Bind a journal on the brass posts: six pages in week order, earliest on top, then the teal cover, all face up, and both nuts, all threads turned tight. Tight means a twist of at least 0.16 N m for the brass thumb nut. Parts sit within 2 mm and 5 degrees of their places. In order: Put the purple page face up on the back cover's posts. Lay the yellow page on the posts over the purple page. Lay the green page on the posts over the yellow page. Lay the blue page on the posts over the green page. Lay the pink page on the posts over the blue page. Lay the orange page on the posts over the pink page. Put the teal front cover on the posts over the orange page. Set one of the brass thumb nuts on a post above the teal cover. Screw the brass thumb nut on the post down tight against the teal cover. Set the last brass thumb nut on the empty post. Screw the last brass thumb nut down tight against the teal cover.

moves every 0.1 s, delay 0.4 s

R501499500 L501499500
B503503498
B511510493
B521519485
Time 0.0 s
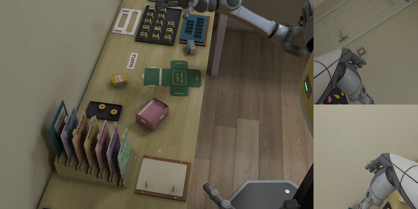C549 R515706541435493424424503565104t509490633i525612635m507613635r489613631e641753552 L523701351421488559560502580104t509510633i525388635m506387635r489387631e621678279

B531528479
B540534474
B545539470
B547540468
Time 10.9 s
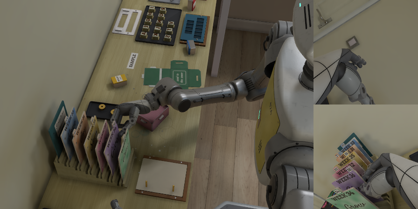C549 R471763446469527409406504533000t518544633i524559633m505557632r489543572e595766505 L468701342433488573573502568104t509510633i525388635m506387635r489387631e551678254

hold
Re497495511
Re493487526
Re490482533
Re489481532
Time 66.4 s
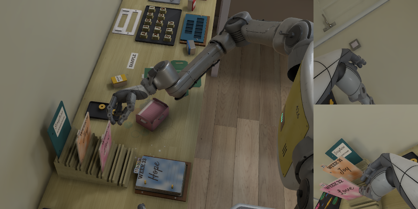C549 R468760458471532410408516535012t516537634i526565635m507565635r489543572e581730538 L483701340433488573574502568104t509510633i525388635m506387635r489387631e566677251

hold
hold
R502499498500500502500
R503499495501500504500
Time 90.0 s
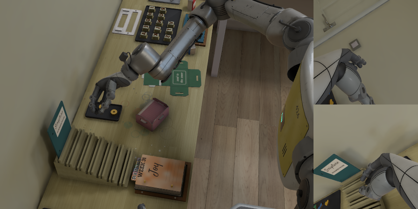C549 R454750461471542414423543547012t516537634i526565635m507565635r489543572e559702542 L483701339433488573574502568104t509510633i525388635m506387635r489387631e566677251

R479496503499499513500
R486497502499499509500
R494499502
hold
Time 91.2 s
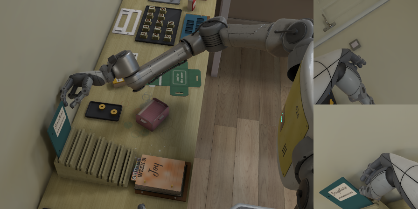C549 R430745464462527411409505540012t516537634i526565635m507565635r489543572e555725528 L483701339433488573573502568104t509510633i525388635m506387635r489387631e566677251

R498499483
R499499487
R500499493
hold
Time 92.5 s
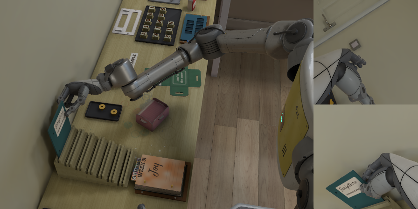C549 R429745454462527411409504540000t517543633i524558633m505559633r489543572e552729522 L483701339433488573573502568104t509510633i525388635m506387635r489387631e566677251

hold
hold
R501492501
R501483501
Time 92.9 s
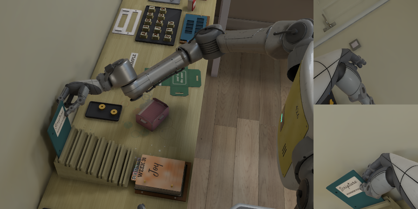C549 R429745454462527411409504540000t518544633i525558633m506559632r489543572e552729522 L483701339433488573573502568104t509510633i525388635m506387635r489387631e566677251

R501471501
R503464500500501498500e492470515
R508465500499501495500e493462519
R516473499498500492500e498460521
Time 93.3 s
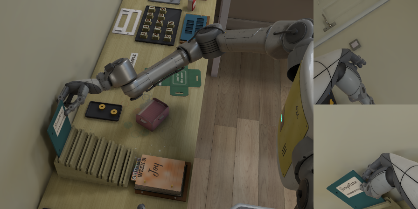C549 R429744454462527411409504540000t518544633i525558633m504559632r489543572e552728523 L483701339433488573573502568104t509510633i525388635m506387635r489387631e566677251

R525485498497500488500e503460522
R532495497496500484500
R536501497496499483500
R537503496496499482500
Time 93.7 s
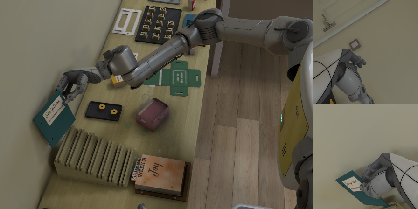C549 R430731454462528412409507541000t517543633i525558633m504556631r489543572e550717529 L483701339433488573574502568104t509510633i525388635m506387635r489387631e566677251

R537505496496499481500
R536507496497499481500e505460512
R535510497497499482500e502462508
R535512496496499482500e501467505
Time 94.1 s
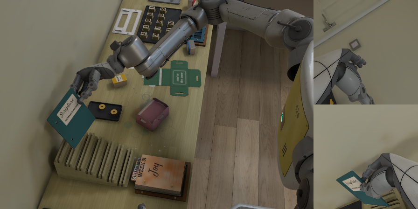C549 R444728452469531410414531540000t517543633i524558633m504556631r489543572e553701538 L483701339433488573574502568104t509510633i525388635m506387635r489387631e566677251

R534514496496499481500e502471504
R534516496496499481500e499475501
R534519496496499481500
R533521496496499482500
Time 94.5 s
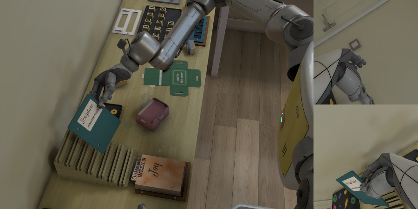C549 R459732451477533408426555538000t517543633i524558633m504556631r489543572e555687543 L483701339433488573573502568104t509510633i525388635m506387635r489387631e566677251

R532523496496499482500
R531526496496499482500
R530528496497499482500
R530530495497499481500e488494492 Le499502499
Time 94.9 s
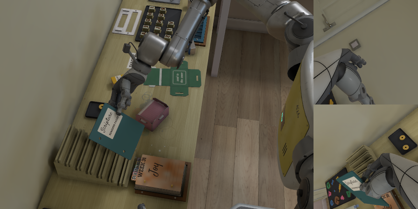C549 R471739449485532406441573534000t517543633i524558633m504556631r489543572e557677545 L483701340433488573574502568104t509510633i525388635m506387635r489387631e566677251

R531531496496499481500e488499492 Le500502500
R530531496496499482500
R528529497497499483500
R525525497497499485500
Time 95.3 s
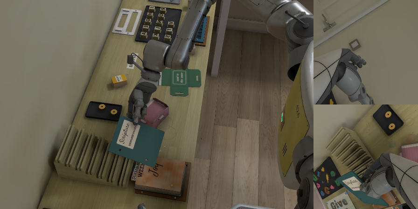C549 R485750448494529405462588529000t517543633i524558632m504556631r489543572e556674544 L483701340433488573573502568104t509510633i525388635m506387635r489387631e566677251

R519518498498499489500
R513512498499500493500
R507506499500500496500
hold
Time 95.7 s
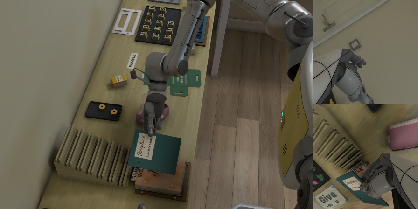C549 R498764446502523403490597523000t517543633i524558632m504556631r489543572e552676542 L483701339433488573574502568104t509510633i525388635m506387635r489387631e567677251

hold
R501502499498500501500
R501505497496500501500
R500509495494501501500
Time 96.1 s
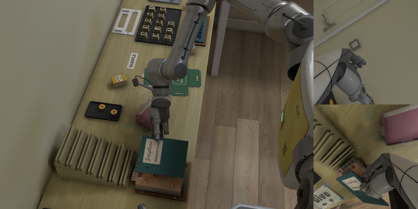C549 R503769445504522402499598522000t517543633i524558632m504556631r489543572e552681542 L483701339433488573573502568104t509510633i525388635m506387635r489387631e567677251

R499511492493502501500
R500512489494502501500
R499511488
R500509490
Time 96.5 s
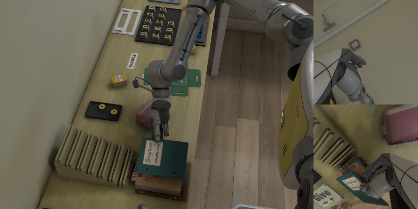C549 R503770444504518402498598518000t517543633i524558632m504556631r489543572e552683542 L483701339433488573574502568104t509510633i525388635m506387635r489387631e567677251

R500507494499500500500
R500505498
R501505500
R501504500
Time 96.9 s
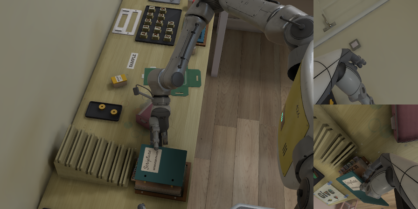C549 R502775439502512401498599511000t517543633i524558632m504556631r489543572e552691540 L483701340433488573573502568104t509510633i525388635m506387635r489387631e567677251

R501503499
R500502498
R500502499
R502501500
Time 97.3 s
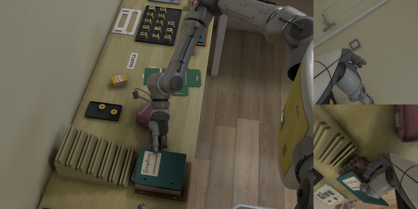C549 R502778438502511401498599511000t517543633i524558632m504556631r489543572e551694539 L483701339433488573574502568104t509510633i525388635m506387635r489387631e567677251

R503501501
R502501502
R501501502
R500501501
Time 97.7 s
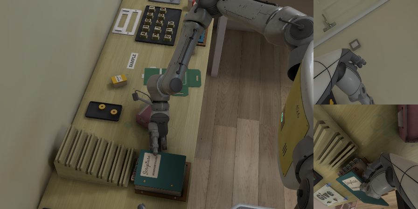C549 R502779438502511401498599511000t517543633i524557632m504556631r489543572e550695538 L483701339433488573573502568104t509510633i525388635m506387635r489387631e567677251

R500501500501500500500
R500500500506500499500e485484493
R500499499512500498500
R500498499516500498500
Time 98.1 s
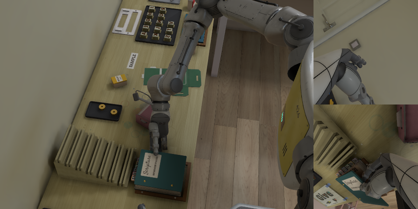C549 R502780438502511401498599511000t517543633i524557632m504556631r489543572e550695538 L483701339433488573573502568104t509510633i525388635m506387635r489387631e567677251

R501497499517500497500
R502497499518500497500
R502497499518500497500
R501498500512501498500
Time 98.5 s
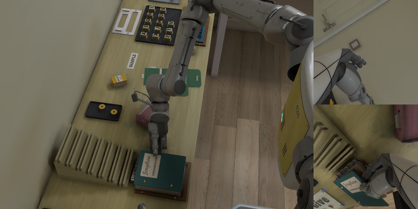C549 R501780438503522403499598522000t517543633i524557632m504557631r489543572e545689536 L483701340433488573573502568104t509510633i525388635m506387635r489387631e567677251

hold
R501500500
hold
Rt505526488i498487494m501488493
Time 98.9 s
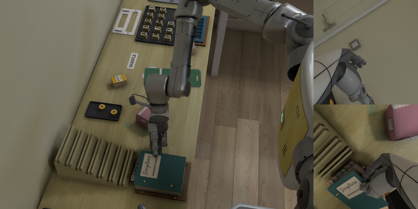C549 R502780438504545411503589545000t518544633i525558633m504558632r489543572e537678529 L483701339433488573573502568104t509510633i525388635m506387635r489387631e567677251

R501500501t502509497i499495498m500496498
R501500502t500499500i499500500m499500500e497497497
R502499505i499501500m499500500
R503499509m500500499
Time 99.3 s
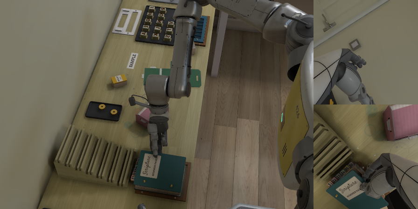C549 R502780438504546412503588547000t518544633i525558633m504559632r489543572e536677528 L483701339433488573574502568104t509510633i525388635m506387635r489387631e567677251

R504498515t500500499i500501499m501501499
R505495520t500498499i500503499m501503499
R505485522t499491500i501508500m500508501
R504475522t498487501i501513502m501513503
R500469523500499500500i501511502m502511503
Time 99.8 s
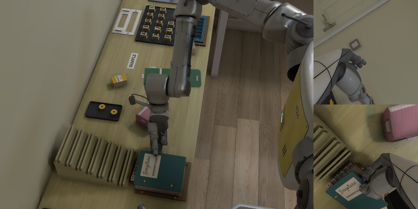C549 R502780440503547412503588547003t517541634i525560634m503560633r489543572e536676529 L483701339433488573573502568104t509510633i525388635m506387635r489387631e567677251

R494470525i500506502m502506502
R485479526502495500500
R476489526504490500500
R470495527506481501500t500499500m501500500
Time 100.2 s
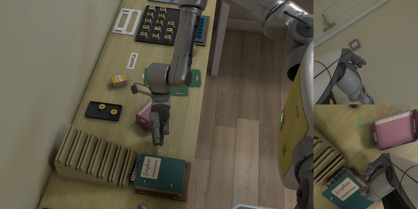C549 R503775449503547412504588547018t516534633i525568633m504568633r489543572e542670534 L483701340433488573574502568104t509510633i525388635m506387635r489387631e567677251

R467497526509473502500e478502482
R467499525512466504500e472504476
R467501523513462507500e471504473
R470503521513460509500t500500501e474505474
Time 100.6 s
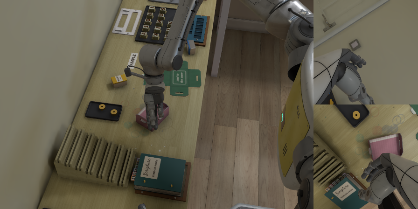C549 R497766460509549413500587549029t515528634i525574635m506574635r489543572e546663537 L483701339433488573573502568104t509510633i525388635m506387635r489387631e567677251

R472504520512459511500e479506478
R474506520510459513500e485507484
R476507519508459514500e490506489
R479508518506460515500
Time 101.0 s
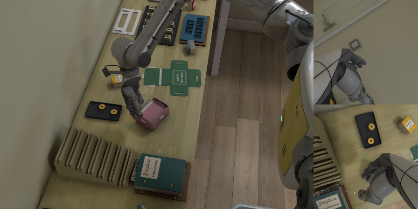C549 R484766471542562434471578555030t515528634i525574635m507574635r489543572e536664528 L483701340433488573573502568104t509510633i525388635m506387635r489387631e567677251

R481508517504460516500
R483508516502459516500
R486508514499459516500e508508510
R489507512497459516500
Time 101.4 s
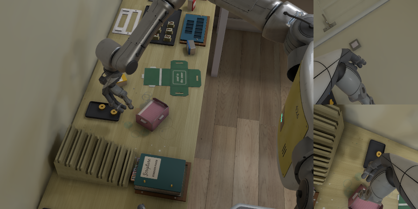C549 R473769481558578475431563535030t515528635i525574635m507574635r489543572e530666522 L483701339433488573573502568104t509510633i525388635m506387635r489387631e567677251

R493506510494459515500
R496505508492459514500
R498504507490460513500
R499502506489461511500e516529514
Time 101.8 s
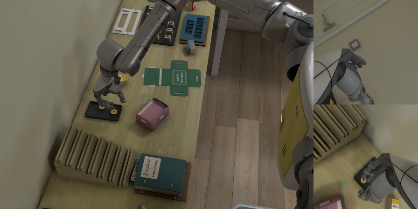C549 R465772489544589508411545488030t515528635i525574635m507574635r489543572e532669524 L483701339433488573574502568104t509510633i525388635m506387635r489387631e567677251

R499501505488462509500e512539509
R500502505488464507500e505539501
R500502503489468505500
R500500502491476503500
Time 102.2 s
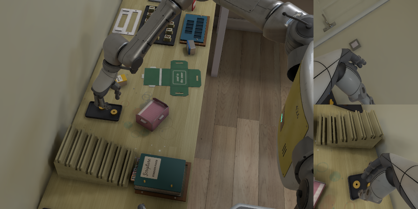C549 R461775493517597517428525435030t515528635i525574635m507574635r489543572e538674531 L483701339433488573574502568104t509510633i525388635m506387635r489387631e567677251

R501500501494485501500
R501500501497493500500
hold
hold
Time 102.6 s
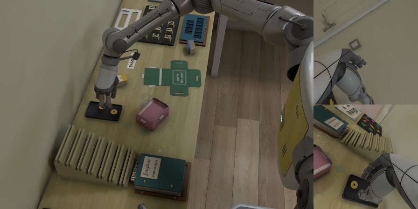C549 R460776494502600507464507407030t515528635i525574635m507574635r489543572e542688533 L483701340433488573574502568104t509510633i525388635m506387635r489387631e567677251

R503506498501500500500
R505514495
R506521494
R506524496
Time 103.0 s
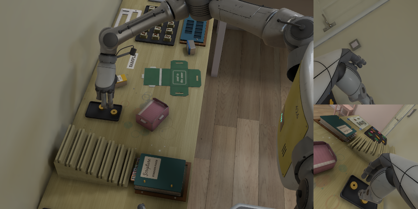C549 R459776494499600499483499401030t515528635i525574635m507574635r489543572e540692531 L483701340433488573574502568104t509510633i525388635m506387635r489387631e567677251

R504521498e495511492
R502516500
R501508500
hold
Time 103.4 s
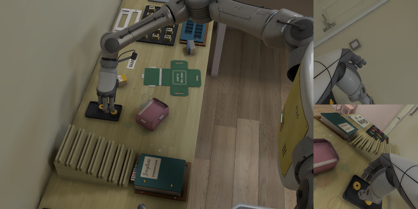C549 R461781493500600500483500401030t515528635i525574635m507574635r489543572e540695530 L483701339433488573573502568104t509510633i525388635m506387635r489387631e567677251

hold
R501500500500500499500t500503500i500498500m500499500
Rt501506500i500495500m500495500
R501501500500500500500i500495500
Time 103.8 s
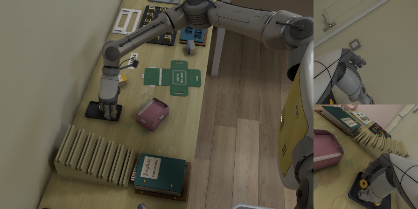C549 R461789492500600500483500401030t515528635i525574635m507574635r489543572e539699528 L483701339433488573573502568104t509510633i525388635m506387635r489387631e567677251

Rt501506499i500495500m500495500
Rt500503499i500499500m499500500
Rt501513496i499495498m499496498r500500498
Rt503526491i498489496m499490496r500500497
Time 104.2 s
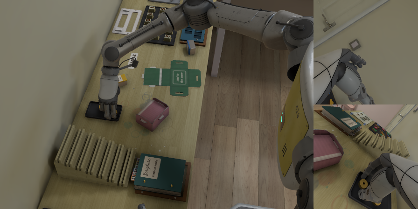C549 R461789492500600500483500401029t515528635i525573635m507573635r489543572e539699528 L483701339433488573573502568104t509510633i525388635m506387635r489387631e567677251

Rt504537484i498482493m500484493r500500497
R501499500t505541479i497477491m499482491r500500497
R501493500t505539480m499483492r500500497
R502485499t504535483i496479492m499485493r500500497
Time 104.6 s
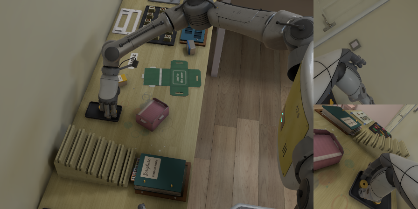C549 R461789492500600501483501401019t516533634i525568635m506568635r489543571e539699528 L483701339433488573574502568104t509510633i525388635m506387635r489387631e567677251

R504475496t502527489i496482494m501489496r500500497
R508470491500499500500t501519493i497486495m501493497r500501497
R515474480500494500500t500515495i498490497m501495498r500501497
R521481469500488500500t500513496i499491497m501495498r500501497e498487502
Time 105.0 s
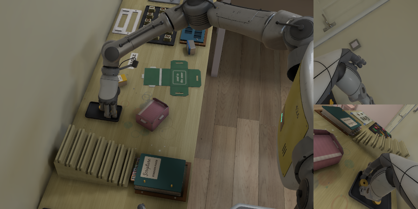C549 R461789492500600500483500401014t516537633i526568635m505565634r489544568e539699528 L483701339433488573573502568104t509510633i525388635m506387635r489387631e567677251

R526487463500477500500t500513496i498489497r500501497e492491495
R528489460500465500500t500516495e483500485
R528491458499455499500t501521493i498487496m500492497r500501499e477504476
R528491458499449499500t501522492r500502499e470504468
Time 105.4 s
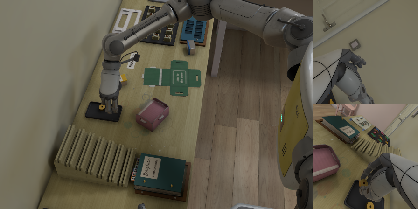C549 R464778488500600501486501401015t516536633i526569635m506566634r489544563e542692532 L483701340433488573574502568104t509510633i525388635m506387635r489387631e567677251

R528492458500447499500t501522492i498486495m499491496e468503463
R528493458500446499500t501521493e469502460
R528495459500446499500t501520493i498487496m500492497e470503457
R528496459501446499500t501520493e471502454
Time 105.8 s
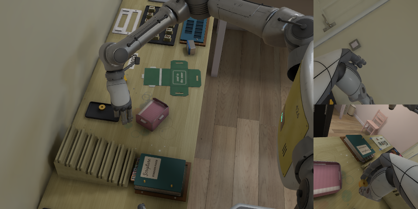C549 R476773471499600501532501405015t516536634i526568635m507566634r489545560e537690528 L483701340433488573573502568104t509510633i525388635m506387635r489387631e567677251

R528497459501446499500t501520493m500493497e473501452
R528497459500446499500t501520493e476500452
R528498460500447499500t501519494i497488496e479501451
R528499461500447500500t501518494m500493497e480493448
